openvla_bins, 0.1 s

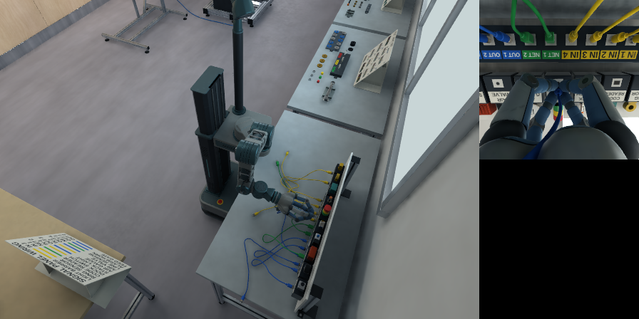R 331 255 1337, 90 41 -13, 38 -90 -21, 8, tips 0 -16 155, 13 0 155, 0 12 154, -13 0 155. Base. Camera 1385, -1 -59 -81

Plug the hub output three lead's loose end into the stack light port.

129 129 128 128 128 128 0 128 128 128 128 128 128 128 128 128 128 128 128 128 128 128
